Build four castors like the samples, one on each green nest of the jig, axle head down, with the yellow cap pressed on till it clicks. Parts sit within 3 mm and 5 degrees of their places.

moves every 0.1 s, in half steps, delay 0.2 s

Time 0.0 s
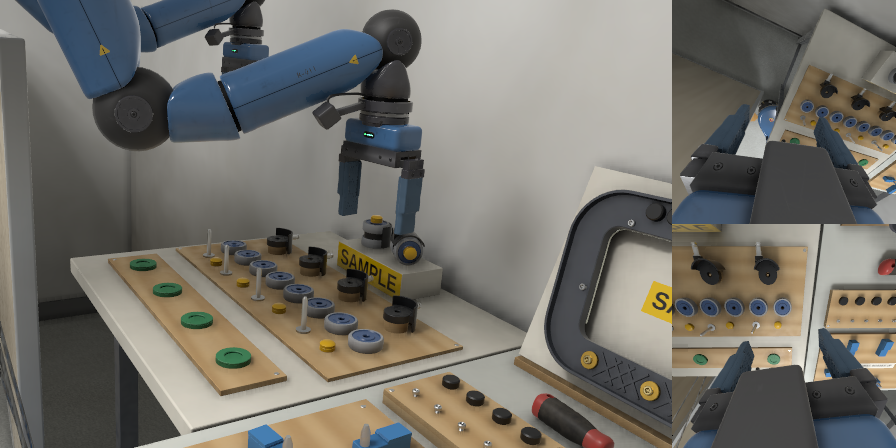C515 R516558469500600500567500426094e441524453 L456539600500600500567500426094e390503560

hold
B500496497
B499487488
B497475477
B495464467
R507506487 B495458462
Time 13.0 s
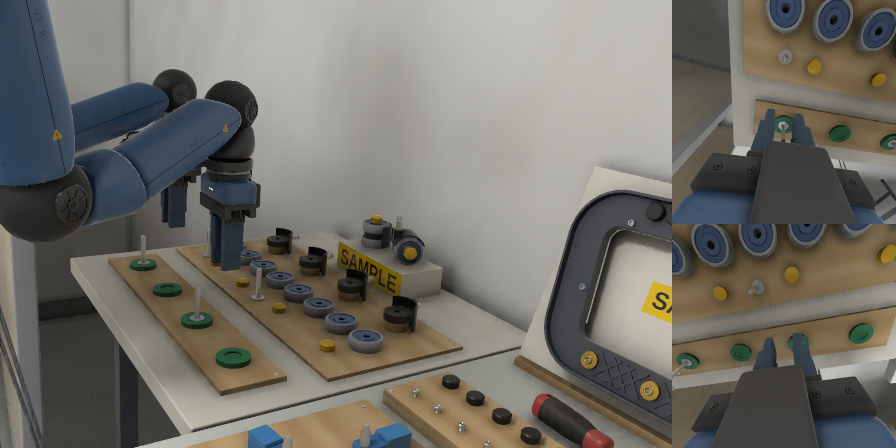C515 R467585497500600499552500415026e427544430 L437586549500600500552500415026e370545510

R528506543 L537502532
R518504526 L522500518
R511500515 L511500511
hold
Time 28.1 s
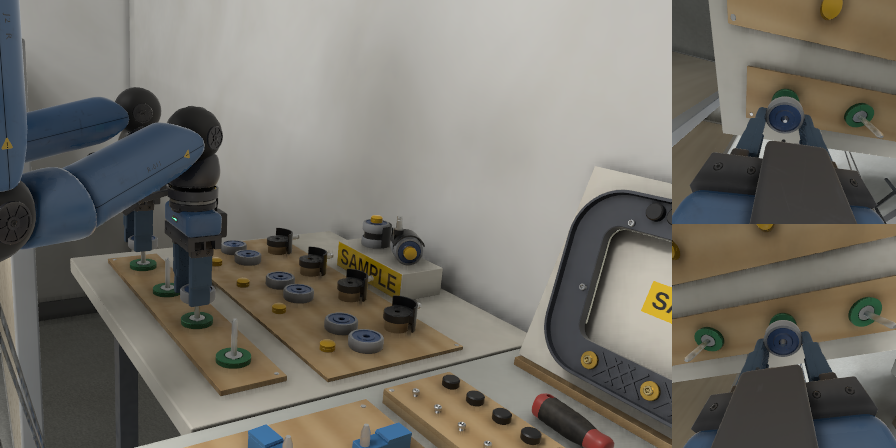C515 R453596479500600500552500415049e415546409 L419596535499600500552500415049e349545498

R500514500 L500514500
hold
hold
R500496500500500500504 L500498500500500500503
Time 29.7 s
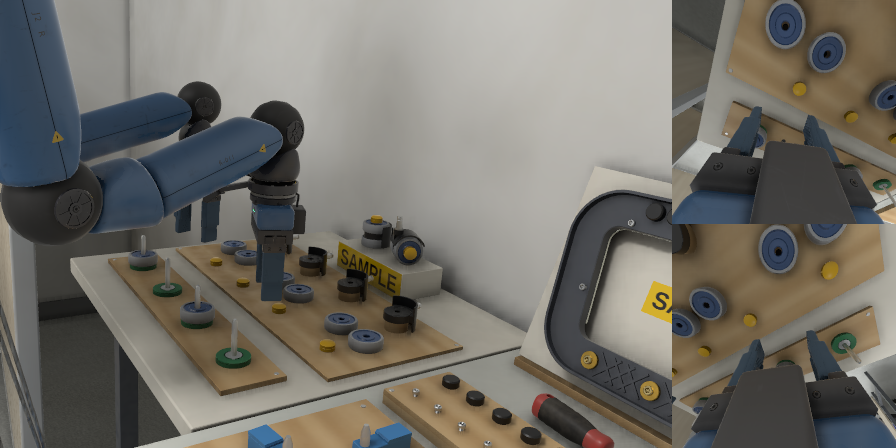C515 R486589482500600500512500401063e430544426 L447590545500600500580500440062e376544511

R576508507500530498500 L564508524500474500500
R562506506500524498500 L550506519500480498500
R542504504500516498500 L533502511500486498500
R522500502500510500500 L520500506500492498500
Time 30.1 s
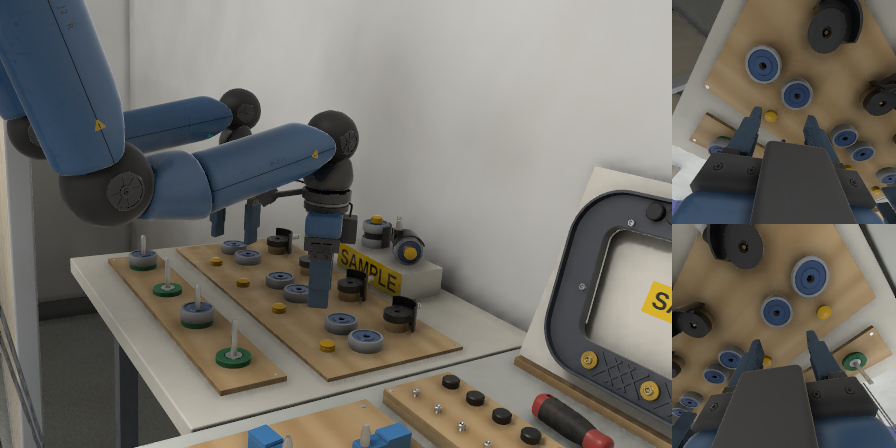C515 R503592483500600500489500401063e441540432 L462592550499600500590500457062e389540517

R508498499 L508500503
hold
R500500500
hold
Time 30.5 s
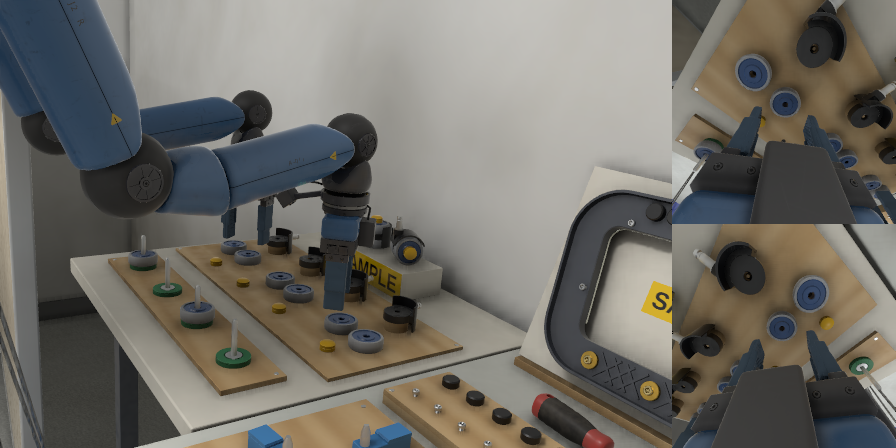C515 R506592484499600500485500401063e444539434 L464592551500600500592500460062e392539518

hold
hold
R500508502 L500508500
R500520502 L500518500
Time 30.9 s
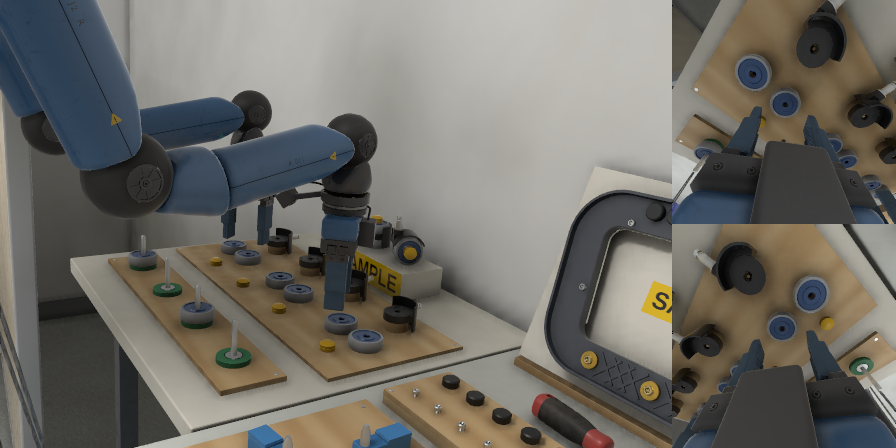C515 R506592484500600500485500401063e444539434 L464592551500600500592500460062e392539518

R500534502 L500534500
R500544502 L500544500
R500538500 L500538500
R500524500 L500524500
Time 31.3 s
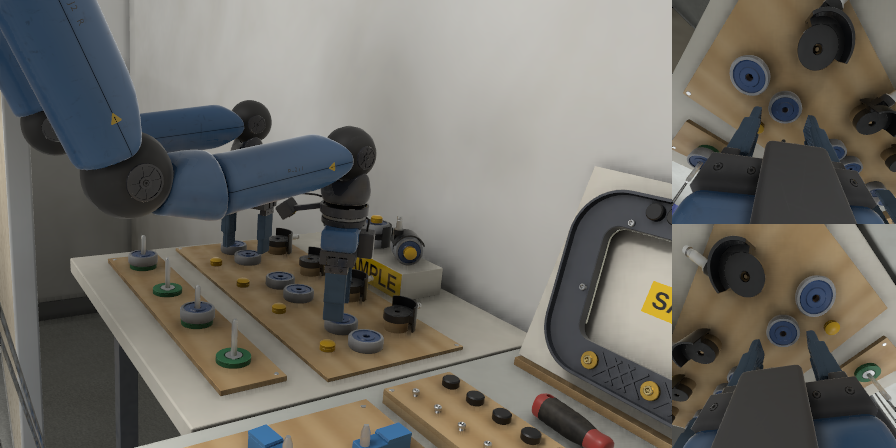C515 R506599484499600500485500401063e444539434 L465599551500600500592500460062e392539518

R500510500 L500510498
hold
hold
R500500500500500498460 L500500500500500500460
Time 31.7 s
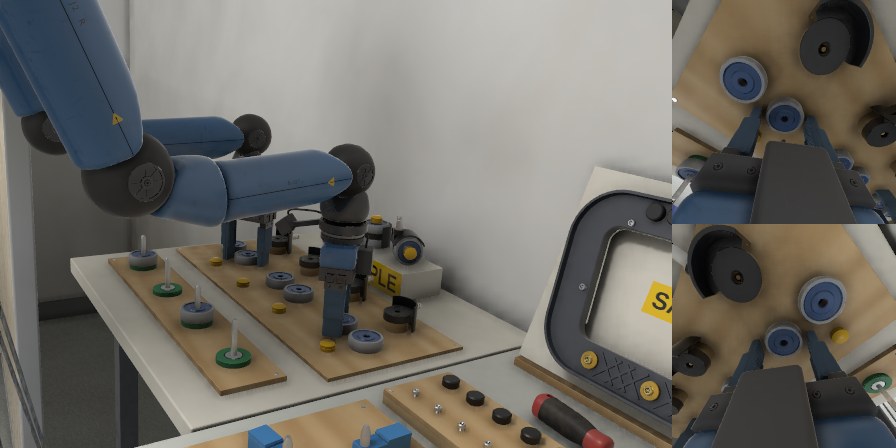C515 R506602484500600500485500401063e444539434 L465602551500600500592500460062e392539518

R500500500500500500460 L500500500500500500460
R498500500500500500460 L500498500500500500460
L498498500500500500460
L498500500500500500490
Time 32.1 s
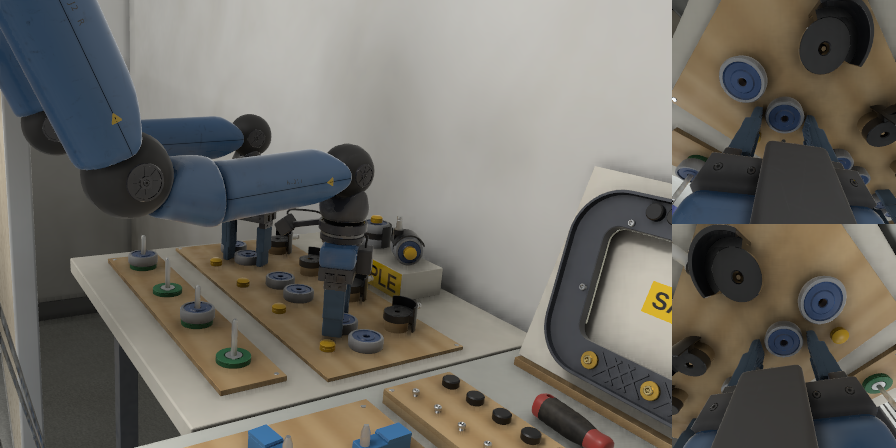C515 R506602484500600500485500401063e444539434 L465602551500600500592500460049e392539518

R500498500500500500460 L500500500500500500490
R500496500500500500490 L500498500502500500490
R500488500500500500490 L500488500
R500472498500500500490 L500474500500500500500
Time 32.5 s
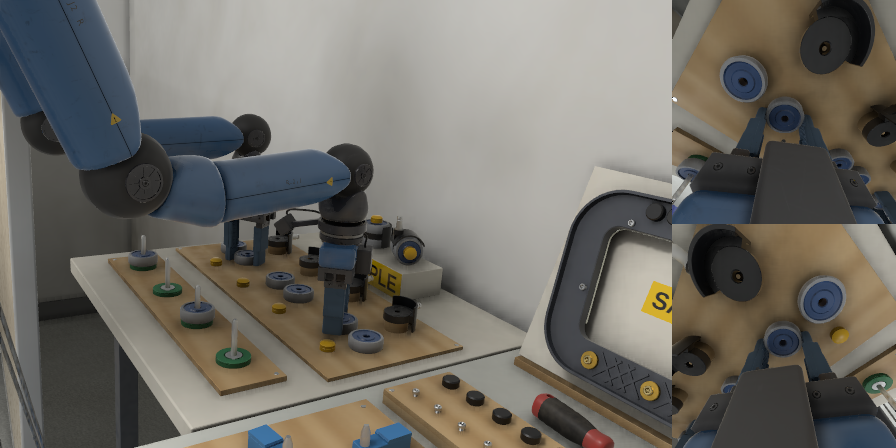C515 R506602484500600500485500401048e444539434 L465602551500600500592500460048e392539518

R496448496 L498450498
R487430489500498500500 L493432489500502500500
R471434473500486500500 L477432464500512500500
R452450457498472502500 L460444438500524500500
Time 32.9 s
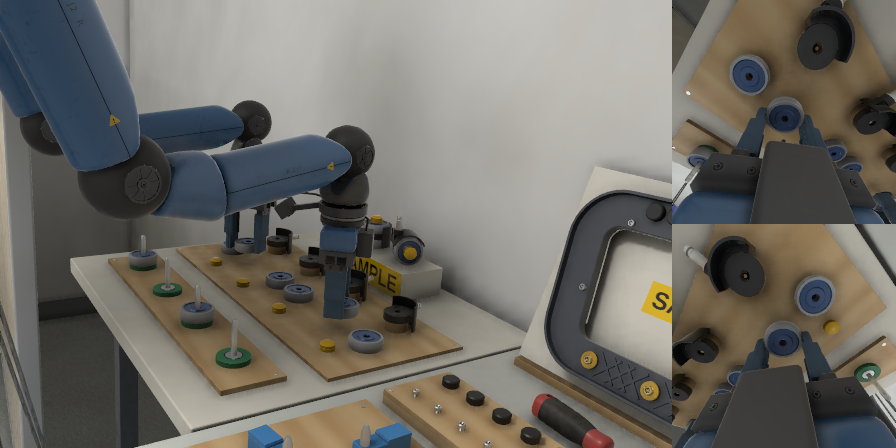C515 R505592483501600501486501401048e442540433 L464592550500600500591500460048e391540518

R441470444498464502500 L448468420500532502500
R436486439500462500500 L444486412500536502500
R434496439500462500500 L445496410498536502500
R434500439498464502500 L444500412498534502500
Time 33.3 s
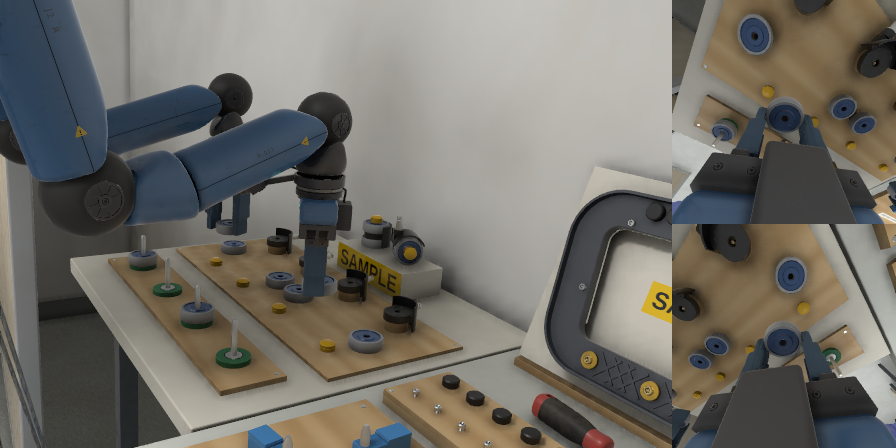C515 R493584472500600500510500401048e432544424 L454584534500600501580500440048e380544510

R436502439498464502500 L444502416500534500500
R435500441500464500500 L448502420500532500500
R443500446500466500500 L457502431498528500500
R452500455500472500500 L467500447498522500500
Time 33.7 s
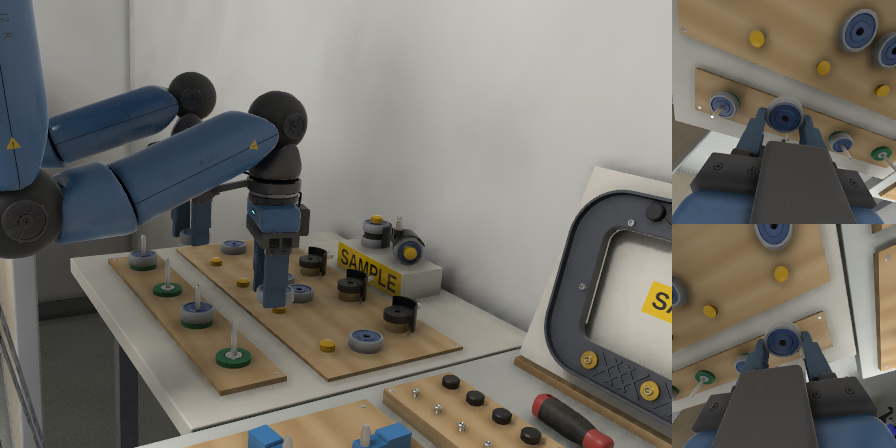C515 R479584459500600500537500407048e417546412 L442584516500600501563501422048e365546505

R467500469500482500500 L477500464498514502500
R480500482498488502500 L488502479500508502500
R491500493 L497500492500504500500
R498502498500498500500
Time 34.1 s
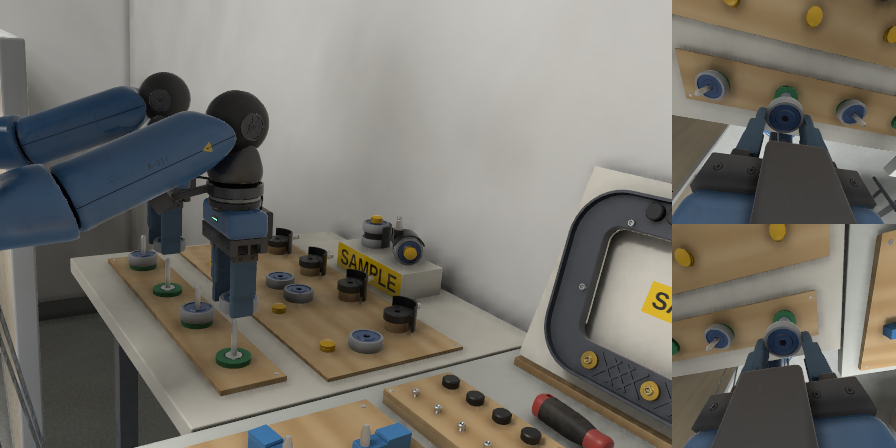C515 R471584452500600500552500414048e408545406 L437584507500600500553500415048e360546504

R500500500
L498500500
hold
R500500500
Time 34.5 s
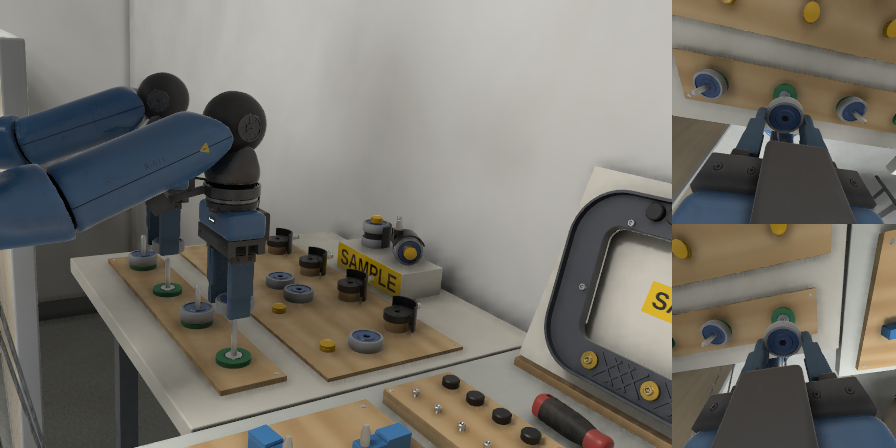C515 R470584451500600500552500415048e408545405 L437584507500600500552500415048e359546504

hold
hold
R502510500 L500510500
R500520498 L500520500
R500526498 L500526500
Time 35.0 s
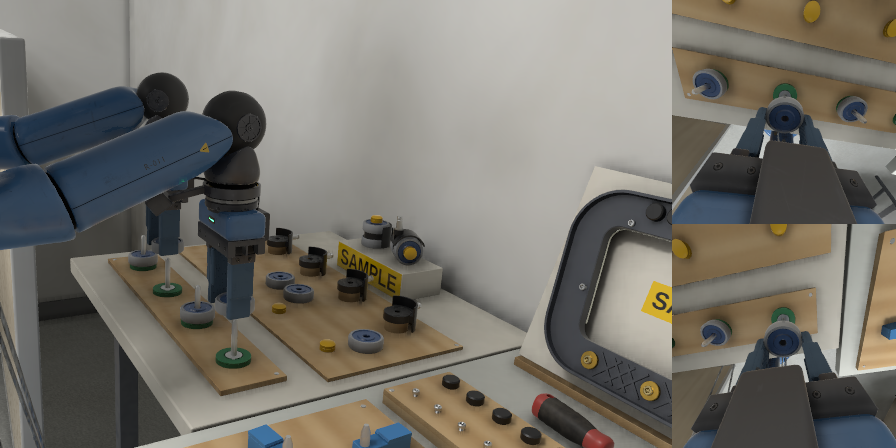C515 R471585451500600500552500415048e408545405 L437585507500600500552500415048e359546504

R500530500 L500530500
R500542500 L500544500
R500554500 L500554500
R500546500 L500546500
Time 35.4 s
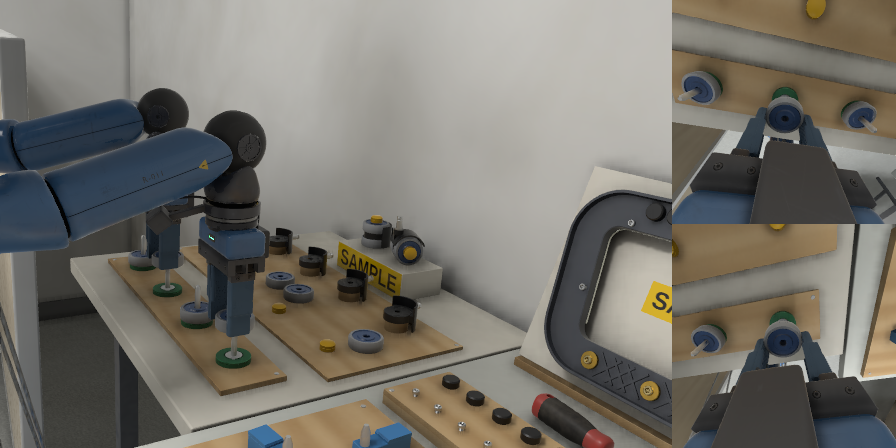C515 R470593451500600500552500415048e407545405 L437593507500600500552500415048e358546504

R500530500500500500510 L500530500500500500510
R500514500 L500514500
hold
hold
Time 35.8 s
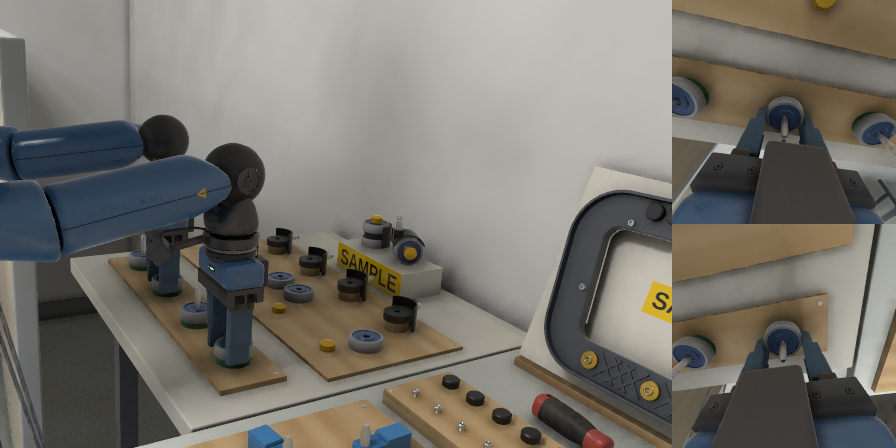C515 R471600451500600500552500415048e406545404 L437600507500600500552500415051e357546504

hold
hold
R500496500 L498496500
R500486500 L498486500
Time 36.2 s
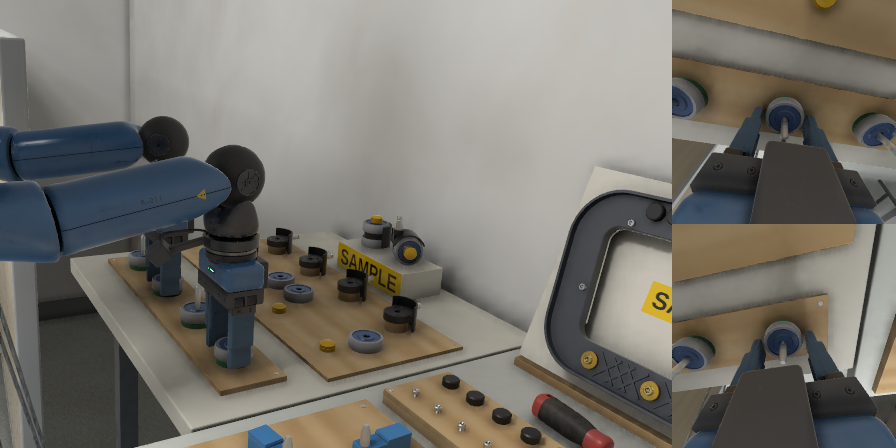C515 R471600451500600500552500415058e406545404 L437600507500600500552500415058e357546504

R502472502500500500496 L502472502500500500496
R509452515 L511452515
R521440534 L521440532
R538452560 L538452558
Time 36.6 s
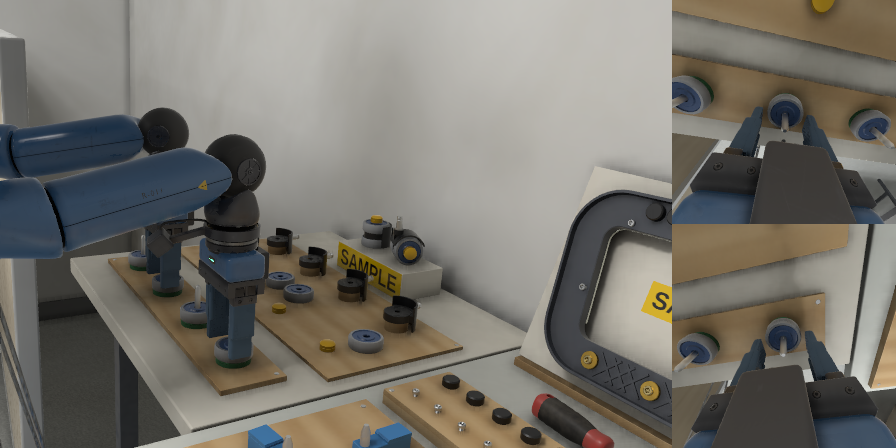C515 R471594452500600500552500415058e408545405 L437594508500600500552500415058e358546504

R552474582 L552474582
R559492592 L559492594
R559502594 L559502596
R559504594 L557506594
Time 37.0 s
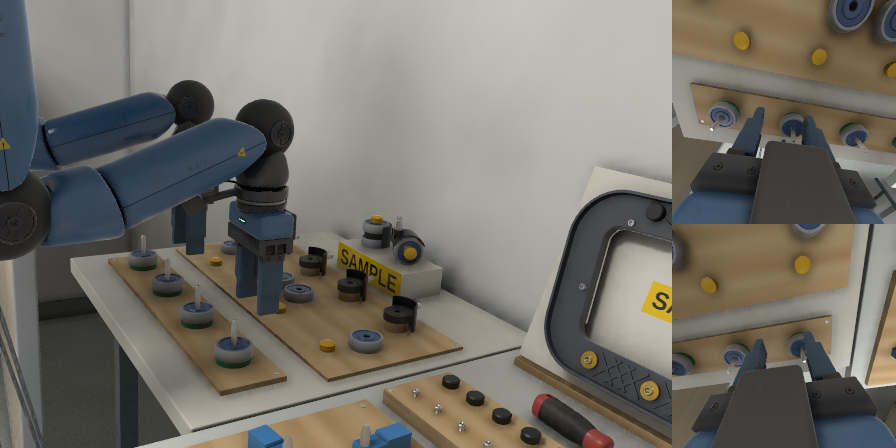C515 R482587469500600500552500415054e423546418 L448587524500600500552500415054e372545507

R557504592 L557504592
R557504592 L557504592
R557504592502502498500 L557506592
R557504590 L557506590
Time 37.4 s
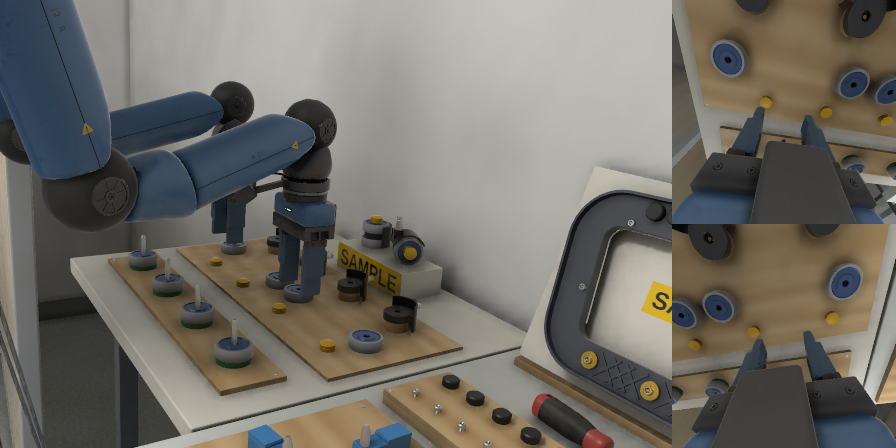C515 R495588489500600499552500415054e439540434 L460588545499600500552500415054e388541515

R556504586 L556504586
R547504573 L547504575
R536504558 L536502558
R524502539 L525500537
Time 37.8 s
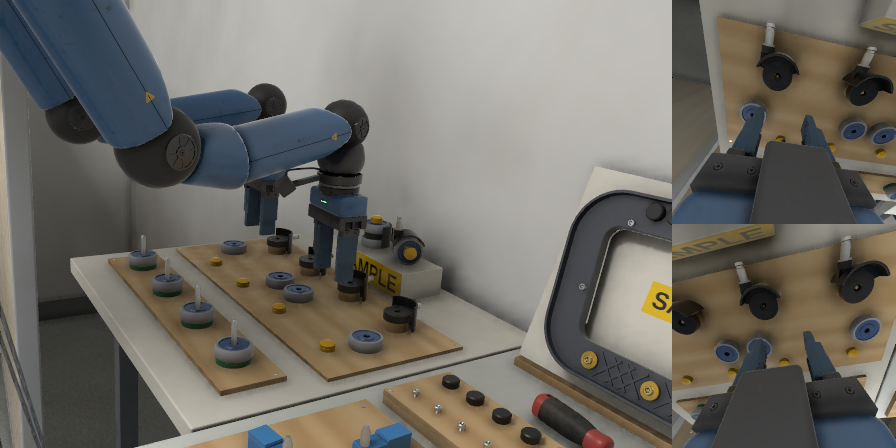C515 R507589508500600499552500414054e452530450 L472590564499600500552500415054e402533526

R514498521 L514498521
R505498509 L505498509
L502500502
hold
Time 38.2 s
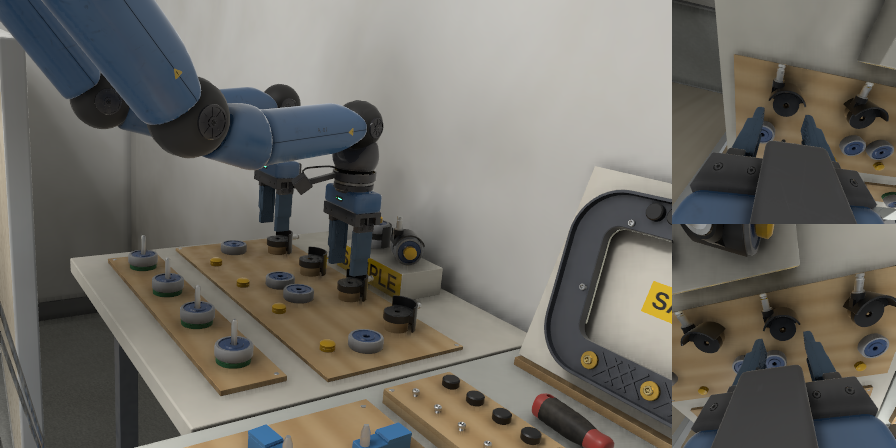C515 R510590514500600500552500414054e456524455 L476590570500600500552500415054e407529530

hold
hold
R500508498 L500506498
R500518498 L500516496
R498530498 L500528496
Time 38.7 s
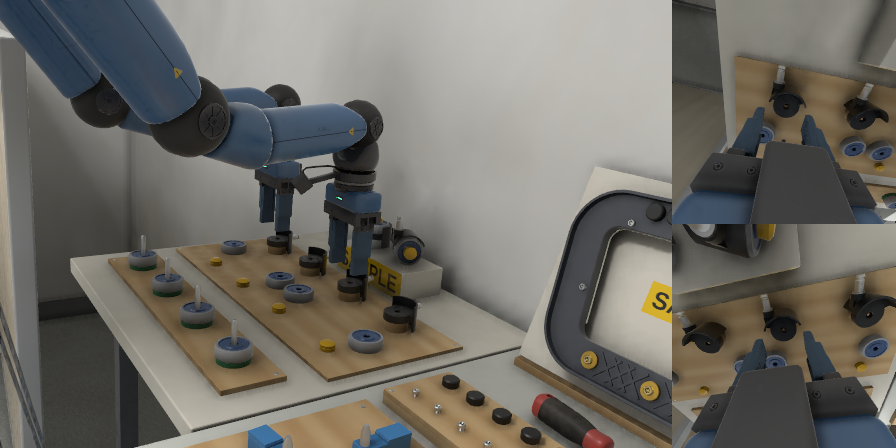C515 R510590514500600500552500414054e456525455 L476590570500600500552500415054e407529530

R498538498500498500500 L500536496
R498534498 L500532498
R500520500500500500500 L500520500
R500508500 L500508500
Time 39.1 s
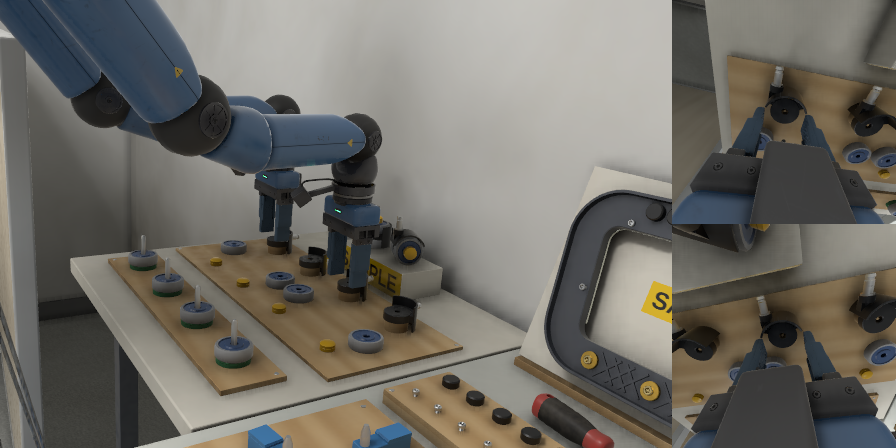C515 R510597513500600500552500415054e457524456 L476597569500600500552500415054e407529530

L498502500
hold
R500500500500500500460 L498498500500500500460
R500500500500500500460 L500498500500500500460
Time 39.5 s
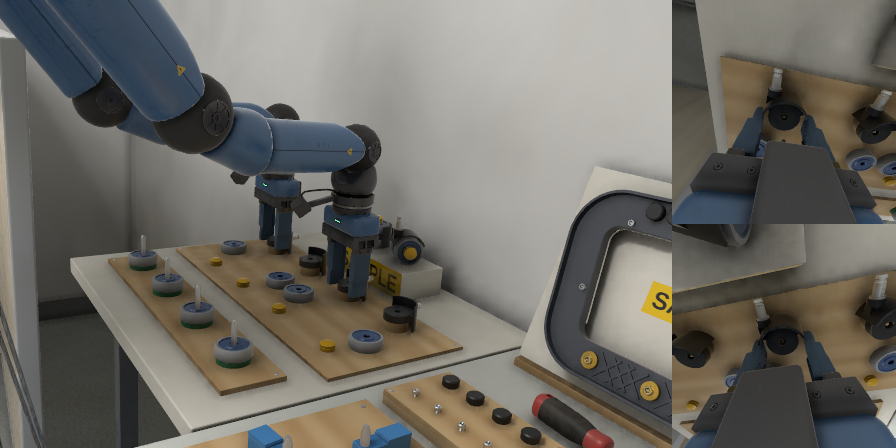C515 R510599513500600500552500415054e457524456 L476599569500600500552500415054e407529530

R500498500500500500460 L500500500500500500460
hold
R500500500500500500460 L500500500500500500460
R500500500500500500490
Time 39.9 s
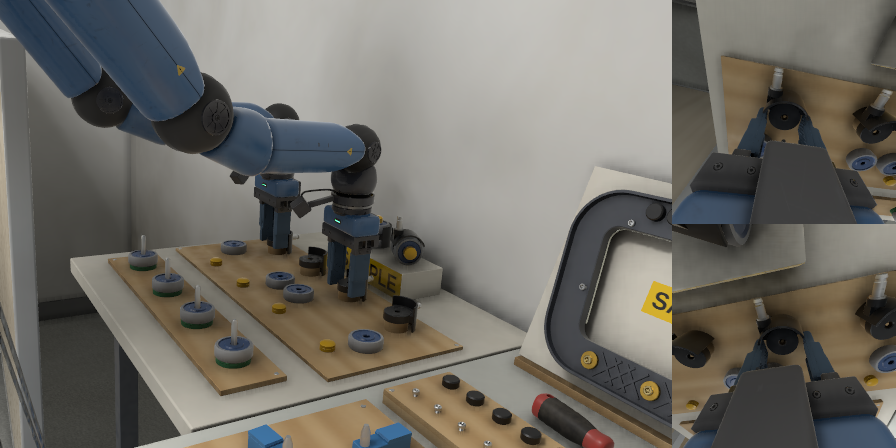C515 R510599513500600500552500415042e457524456 L476599569500600500552500415041e407529530

R500494500500500500490 L500494500
R500482500500500500490 L500482500
R496462498 L496462498
R492438495 L492438495
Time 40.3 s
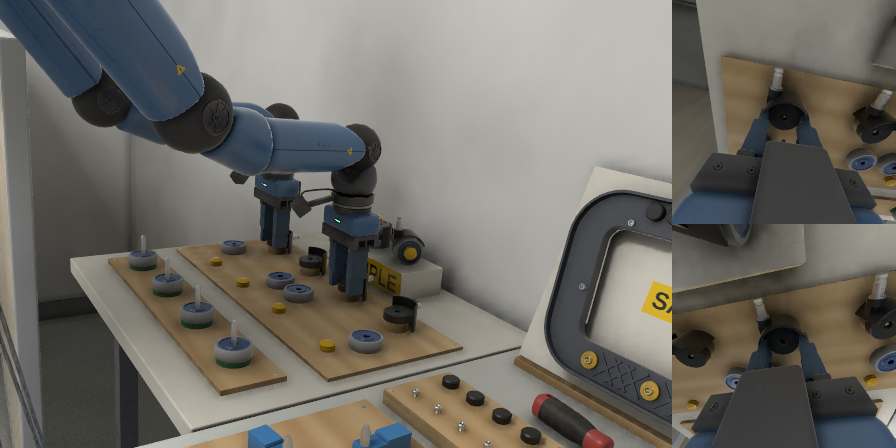C515 R510598513500600500552500415041e457524456 L476598569500600500552500415040e407529530

R472434483 L474432483
R443446466 L443446464
R421466450 L421468450
R411484445 L411484445
